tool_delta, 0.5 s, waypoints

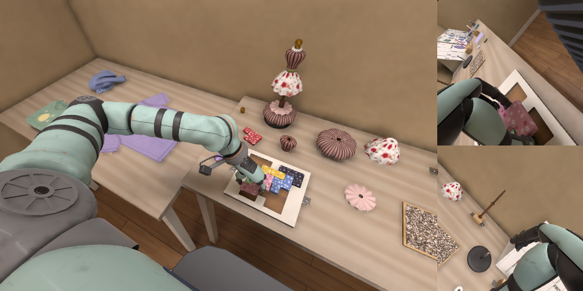R 638 261 -9, 0 100 0, 48 0 88, 81, tips 13 -10 103, 18 89 104, 3 89 105. L 71 510 254, 2 100 4, -90 0 44, 31, tips 13 -10 105, 13 -68 106, 5 -38 52. Base. Head 29 48. Camera 567, -3 78 62, 100 4 0

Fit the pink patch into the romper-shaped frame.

R500500500t500500500 L500500517500500507485t501488499i501511499m500500500 B500500500
